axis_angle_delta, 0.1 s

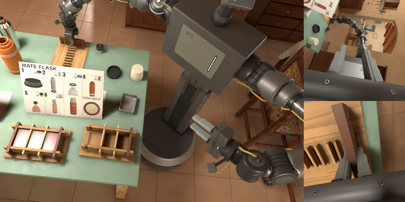R 241 -782 48, 0 0 -100, -78 -62 0, 11. L 430 194 598, -9 -97 -24, -15 -23 96, 32. Camera 836 235 1286, -45 -24 -86, -67 73 14

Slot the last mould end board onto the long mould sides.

right position: 0.0 0.0 2.3; rotation: -0.69 -0.72 0.08 0.1; gripper: 0.0
left position: 0.0 0.0 0.0; rotation: -0.78 -0.26 0.56 0.1
